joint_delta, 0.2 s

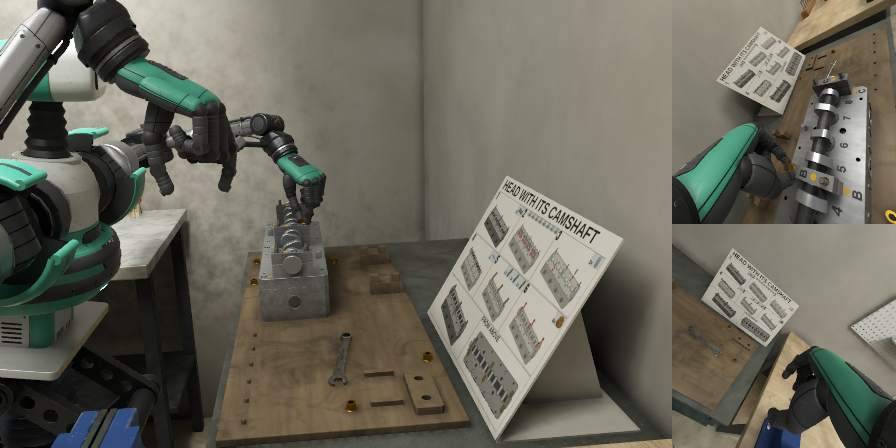R joints 115 87 -49 120 -81 107 -146, 347 -347 1215, 0 0 -100, 100 1 0, 30, tips 15 16 125, 15 78 126, 6 44 74, -10 40 66, -22 39 59. L joints 136 86 -117 117 107 -60 -17, 462 279 1010, 4 -2 -100, -70 72 -4, 1, tips 15 -35 124, 16 -58 126, 7 -44 64, -10 -41 57, -21 -40 52. Torso joints 218. Base. Camera 466 -1036 1341, 5 97 -26, 100 -6 -5

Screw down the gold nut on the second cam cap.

R500499500500499500500501t500500500m500500500r500500500l500500500 L442416522360721402128499t501489496i502513495m500499499r499499498l500500500
